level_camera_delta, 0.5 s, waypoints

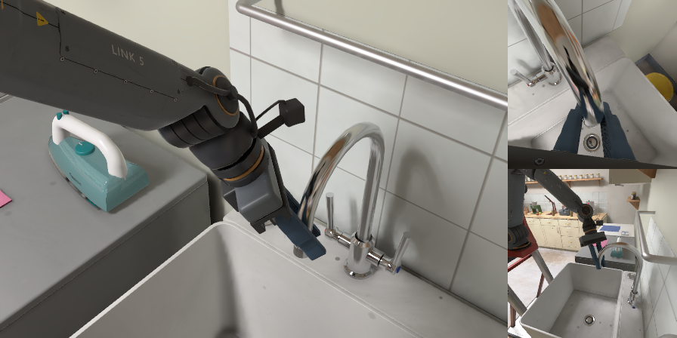R 78 600 570, 53 85 6, 13 -1 -99, 24. Camera 1685, 0 64 77, 100 0 0

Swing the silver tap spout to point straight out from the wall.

R497500503500502501494
